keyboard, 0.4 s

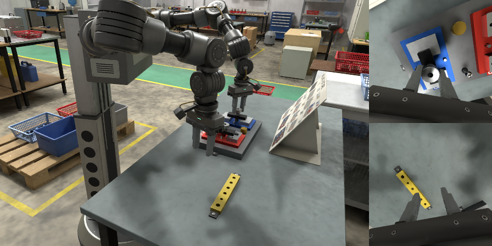R 68 420 695, 0 100 0, -67 0 74, 46. L 263 475 1136, 0 100 0, -87 0 -49, 35. Base. Camera 1422, 1 44 90, 100 -3 0

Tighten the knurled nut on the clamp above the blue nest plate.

L> a1 e46 x35
